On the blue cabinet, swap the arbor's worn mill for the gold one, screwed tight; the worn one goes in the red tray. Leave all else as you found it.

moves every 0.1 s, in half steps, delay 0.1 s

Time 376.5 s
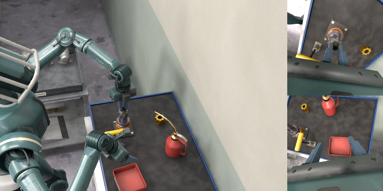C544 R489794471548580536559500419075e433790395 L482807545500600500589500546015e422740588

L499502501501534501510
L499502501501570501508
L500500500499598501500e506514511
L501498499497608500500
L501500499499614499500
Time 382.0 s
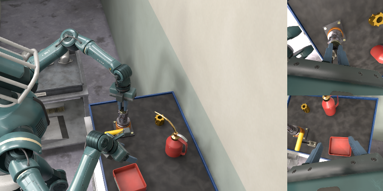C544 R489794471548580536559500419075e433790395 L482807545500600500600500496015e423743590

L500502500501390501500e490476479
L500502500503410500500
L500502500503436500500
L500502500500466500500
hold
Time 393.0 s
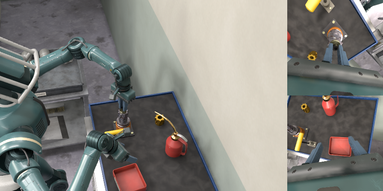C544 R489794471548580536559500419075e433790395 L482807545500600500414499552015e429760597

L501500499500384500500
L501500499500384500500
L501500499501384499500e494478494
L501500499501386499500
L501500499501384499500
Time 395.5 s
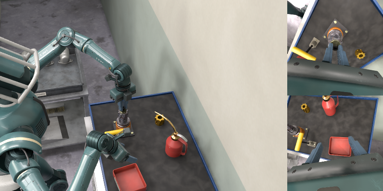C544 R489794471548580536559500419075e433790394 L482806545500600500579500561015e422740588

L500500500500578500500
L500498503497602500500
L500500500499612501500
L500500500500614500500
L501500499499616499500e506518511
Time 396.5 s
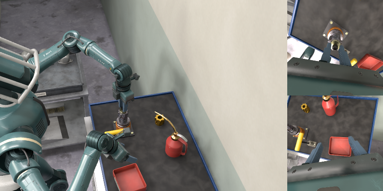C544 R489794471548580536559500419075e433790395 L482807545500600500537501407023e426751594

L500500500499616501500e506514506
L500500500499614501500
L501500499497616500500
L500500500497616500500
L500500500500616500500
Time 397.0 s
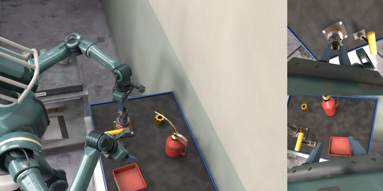C544 R489794471548580536559500419075e433790394 L482807545499600500431500427023e428756596

L500500500500618500500
L499500499499616501500
L500500500497616500500e503510503
L500500500499614501500
L500500500500614500500
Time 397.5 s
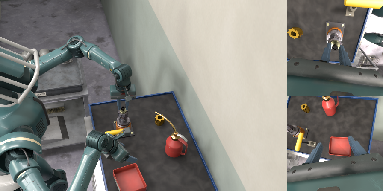C544 R489795471548580536559500419075e433790395 L482807545500600500401500514023e429759597

L500500500499616499500
L500500500497618500500
L500500500500616500500
L501500499500614500500
L500500500500616500500
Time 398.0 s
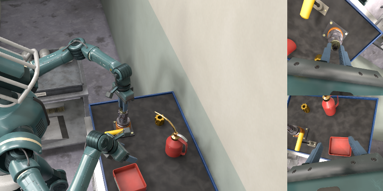C544 R489794471548580536559500419075e433790395 L482807545500600500471500596023e430763597

L500500500499612501500e501502499
L500500500500590500500
L500500500500562500488
L500500500500514500500
L500500500500468500500
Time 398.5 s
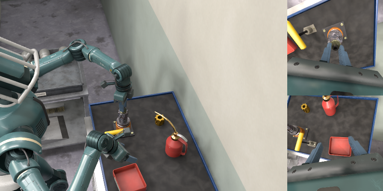C544 R489794471548580536559500419075e433790395 L482807545500600500535500594016e430764597

L500500500500426500500
L500500500500400500500
L500500500501386499494
L500500500501386499500
L500500500501384501500
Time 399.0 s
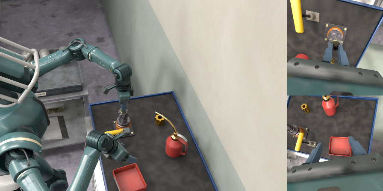C544 R489794471548580536559500419075e433790395 L482807545500600500461500592016e429762597

L500500500501384501500
L501500499501384499500e496482496
L501500499501384499500
L501500499500384500500
L501500499500386500500
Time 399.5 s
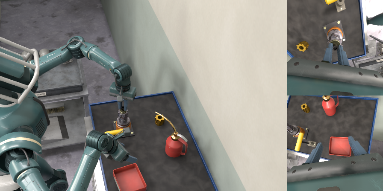C544 R489794471548580536559500419075e433790395 L482806545499600500400499502016e429759597

L500500500501386499500
L501500499501384499500
L501500499501382499500e494478494
L501500499500384500500
L501500499501384499500
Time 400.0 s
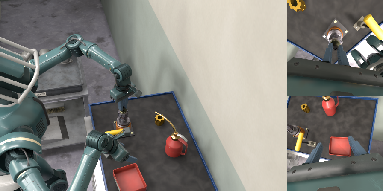C544 R489794471549580536559500419075e433790394 L482806545500600500447500415016e427754596

L500500500503384500500
L500500500501384501500
L500500500500384500500e493478490
L500500500501386499500
L500500500503386500500
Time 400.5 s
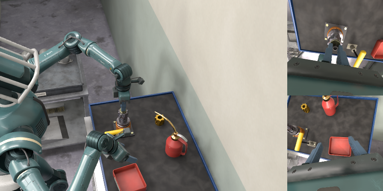C544 R489795471548580536559500419075e433790395 L482806545500600500547500412016e425749594

L500500500501384501500
L501500501501384499500
L500500500501384499500
L500500500501384499500
L500500500500384500500e490474482
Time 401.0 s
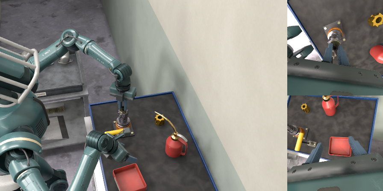C544 R489794471548580536559500419075e433790395 L482806545500600500599500486016e424744591

L500500500501390501500
L500500500501412501500
L500498500500438500500
L501498501500466500500
L499500501500488500500
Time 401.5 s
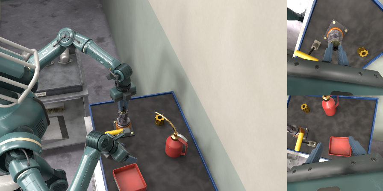C544 R489794471548580536559500419075e433790395 L482806545499600500579500561016e422740587

hold
L500500500
L500500500500500500528
L500500500
hold
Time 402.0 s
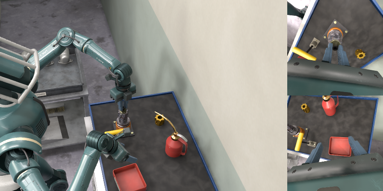C544 R489794471548580536559500419075e433790395 L482806545500600500579500562025e422740587

hold
hold
hold
L500502500
L500510500
L499520501
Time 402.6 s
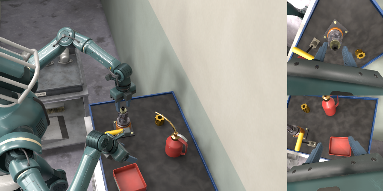C544 R489794471548580536559500419075e433790395 L482807545500600500579500562044e422740587

L499522501
L499520501
hold
L500504500
hold
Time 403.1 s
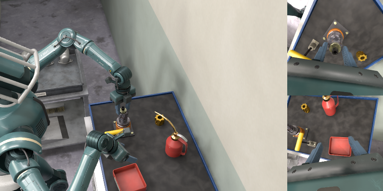C544 R489794471548580536559500419075e433790395 L482811545500600500579500562044e423741588

L500500500500500500480
hold
hold
hold
L500502500
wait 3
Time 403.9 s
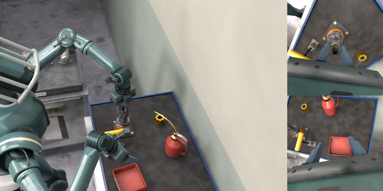C544 R489794471548580536559500419075e433790395 L482811545499600500579500562032e423741588

R498504520 L500490500
R494508541499498501500 L500480500
R490512568496496504500 L503468500
R487516588497496506500 L501464501
R486520601497496506500 L499460510
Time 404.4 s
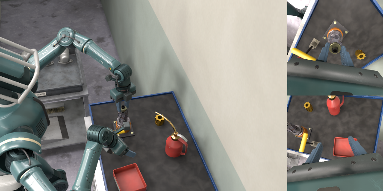C544 R487797483546582535561500421075e443792404 L482805545499600500579500562032e422740588

R485520602497496506500 L496462524
R485520602494496506500 L494474550
R483520604494496506500 L491490575
R483520604497496506500 L490498594
R483520604497494506500 L489500601
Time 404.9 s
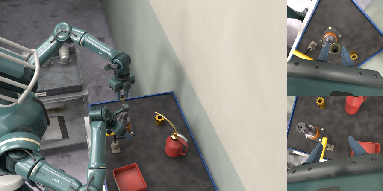C544 R483803513540585534564501423075e458794427 L480800562500600500579500562032e416738597

R485518602497494506500 L488500599
R485518602496496504500 L489500601
R486518598496496504500 L488500596
R486518589497496506500 L489498589
R490514568499496504500 L491498567
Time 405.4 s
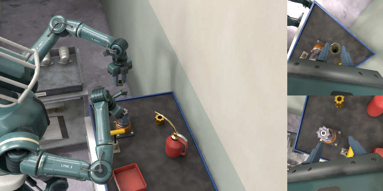C544 R479807536534588532567501425075e464792451 L477800585499600500579501562032e407740612

R492508545 L497500544
R496504521 L499500518
L499498504
hold
hold
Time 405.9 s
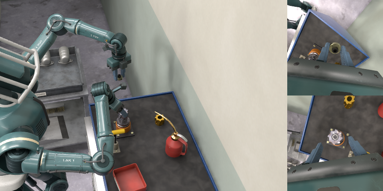C544 R478808542534589532567501426075e465792457 L476800591499600500579500562032e406741615

L500500500
R503502500500500500495
R507514504
R513528510499500501496
R516542515497500500500
R519548518
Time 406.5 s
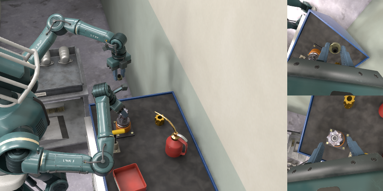C544 R480812544533589531567501426067e464794458 L476800591499600500579500562032e406741615

R516542515
R510530510
R506516506
hold
hold
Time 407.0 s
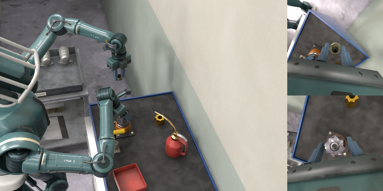C544 R483820547534589531567500426067e464797459 L476800591499600500579500562032e406741615

R500500500500500500464
hold
hold
hold
R500500500
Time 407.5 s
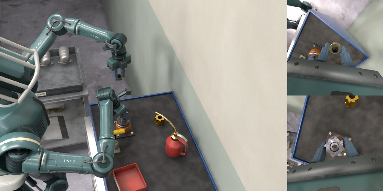C544 R483820547534589531567500426050e464797459 L476800591499600500579500562032e406741615

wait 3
R500480500
R500458500
R500436500
R500428497
R500430486500502500500
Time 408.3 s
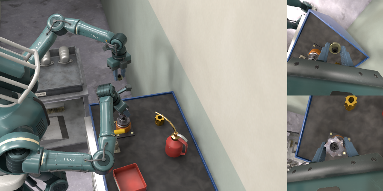C544 R483810546534589530567500426050e465791461 L476800591499600500579500562032e406741615

R502440469500506500500
R507462438501512499500
R508482411501518499500e497482419
R509496395500520500500e491486403
R508502394499520501500
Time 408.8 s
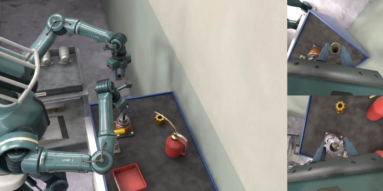C544 R485801532537589528560500420050e464786447 L476800591499600500579500562032e406740615

R509512395499522501500
R511520397500522500500
R510526398500520500500
R508536402500518500500
R508546408500518500500
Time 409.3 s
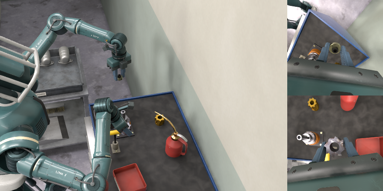C544 R487806505541589521544500410050e457790424 L476800591499600500579500562032e406740615

R508554411500518500500
R507556412499518501500
R507558415497518500500
R506556419499516499500
R506552425500514500500
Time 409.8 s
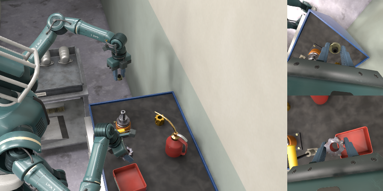C544 R490821482544589513529500404050e443795404 L476800591499600500579500562032e406740615

R505540441500512500500
R502526463500508500500
R500512483
hold
hold
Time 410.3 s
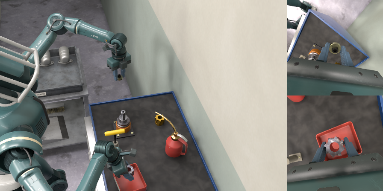C544 R491829471545589510522500402050e436796398 L476800591499600500579500562032e406740615

hold
R500514500
R500530500
R499540499
R500536500
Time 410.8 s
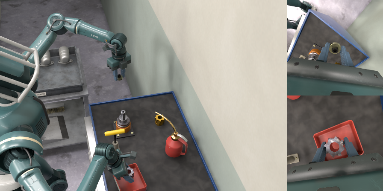C544 R491836471544589510522500402050e435797398 L476800591499600500579500562032e406740615

R499530501
R499520501
R497514500
R499510499
R500506500
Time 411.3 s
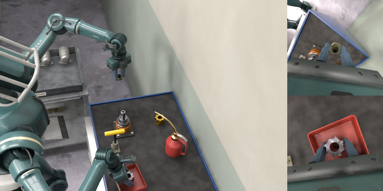C544 R491841471545589510522500402050e434799397 L476800591499600500579500562032e406740615

R500502500
hold
hold
R500498500
hold
hold
hold
R500500500500500500512
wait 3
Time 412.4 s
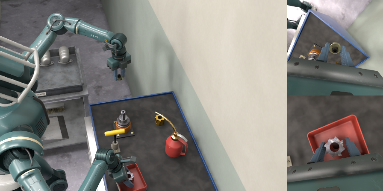C544 R491841471545589510522500402062e434799397 L476800591499600500579500562032e406740615

R500496500500500500509
R497486500
R496470499
R496452499
R496440507500500500505
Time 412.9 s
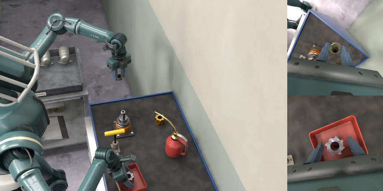C544 R490835470545589510522500402071e434797397 L476800591499600500579500562032e406740615

R496434530500498500500
R500436555
R504448579501496499500
R507458596500494497500
R507462602500494497500
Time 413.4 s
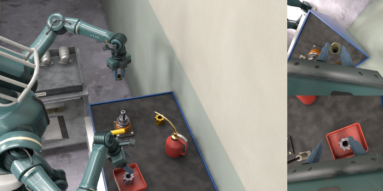C544 R490821483545589512524501403076e448797411 L476800591499600500579500562032e406740615

R507462605501494499500
R507462602501494499500
R507462602500494497500e545474591
R506462603500494497500e538452587
R509464603501496499500e530452584
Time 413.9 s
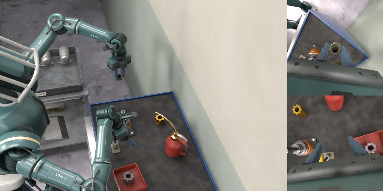C544 R492811510546588514529500404076e462791436 L476800591499600500579500562032e406740615

R517470603503494497500e523464592
R527484601503494497500e516478593
R541502595501494499500
R555518587503494497500
R566536572501494496500
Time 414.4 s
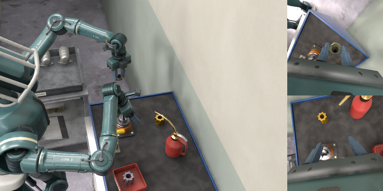C544 R500808539546587517534500406076e465785459 L476800591499600500579500562032e406740615

R573550560501494496500
R577558552
R576562545501496499500
R569568538501496499500
R553568529
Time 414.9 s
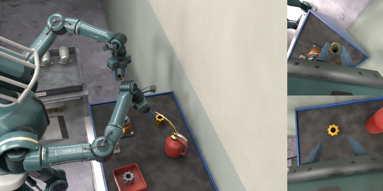C544 R519822553547586519538500407076e463789474 L476800591499600500579500562032e406740615

R531558516501498499500
R517542505
hold
R501506499
hold
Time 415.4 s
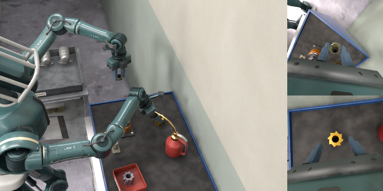C544 R523831555547586520539500408076e462792478 L476800591499600500579500562032e406740615

hold
R506514500500500500495
R511528503500500500491
R516540507
R519542507
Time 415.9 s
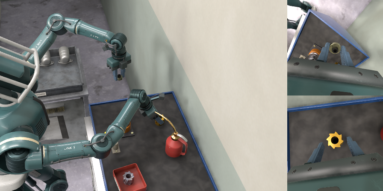C544 R526837556547586520539500408067e461794480 L476800591499600500579500562032e406740615

R517536508
R514526505
hold
R503504500
hold
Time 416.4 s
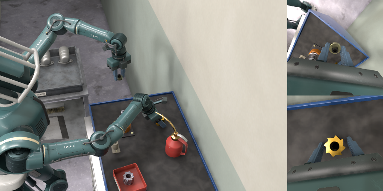C544 R528841557547586520539500408067e459796484 L476800591499600500579500562032e406740615

R500500500500500497464
hold
R500502500500500500500
hold
hold
hold
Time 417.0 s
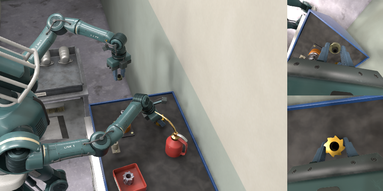C544 R528841557548585520539500408048e460796483 L476800591499600500579500562032e406740615

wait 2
R497478500
R493454499500502500500
R473426493500508500500
R446414487500516500500
R428412483500520500500
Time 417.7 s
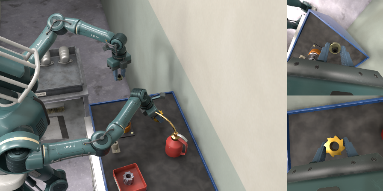C544 R522829555549586517534500406048e462791479 L476800591499600500579500562032e406740615

R419414480500524500500
R418420479500524500500
R416420477500526500500
R412428476500526500500
R405436475500528500500e500456497
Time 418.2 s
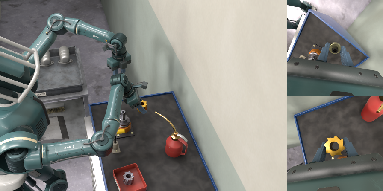C544 R501809550552585506512500401048e463783474 L476800591499600500579500562032e406740615

R406464476500528500500e499448496
R416492477500524500500e498454493
R445516485499516501500e498470493
R473524493499508501500e499480496
R491520497e499488499
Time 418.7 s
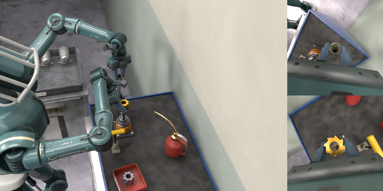C544 R484808545552585497495499400048e463774473 L476800591499600500579500562032e406740615

hold
hold
hold
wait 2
R500502500500502500500
R500506500e500492494
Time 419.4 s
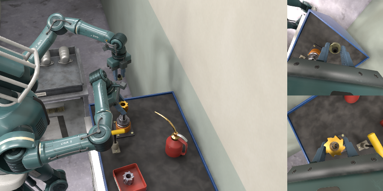C544 R484809545552585497495499400048e463773472 L476800591499600500579500562032e406740615

R500510500e499484496
R499508499e499486496
R499510499e500496497
R500508500
R500510500
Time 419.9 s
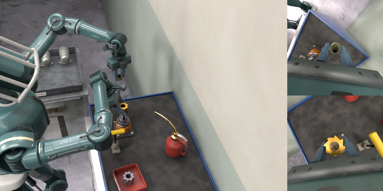C544 R484812545552585496494499400048e463771472 L476800591499600500579500562032e406740615

R499510499
R499508499
R499508501
R499510501
R497510500
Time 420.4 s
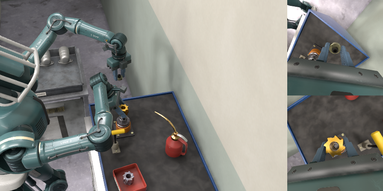C544 R484815545552585496494499400048e463773472 L476800591499600500579500562032e406740615

R499508499
R500508500
R500508500
R499508501
R497508500
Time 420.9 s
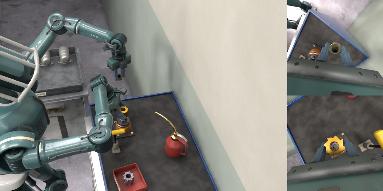C544 R484818545552585496494499400048e463774472 L476800591499600500579500562032e406740615

R499510499
R500510500
R500510500
R499508499
R499506499
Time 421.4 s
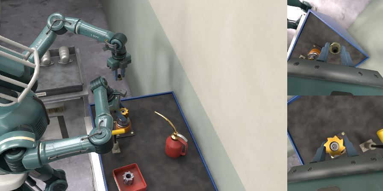C544 R484820545552585497494500400048e463776471 L476800591499600500579500562032e406740615

R500498500500500500500
hold
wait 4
R500500500500500500513
hold
R499500499
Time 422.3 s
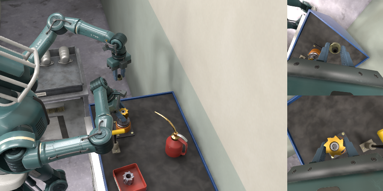C544 R484820545552585497494500400061e463776472 L476800591499600500579500562032e406740615

hold
R500500500500500500514
R499492501
R496480501
R492462500
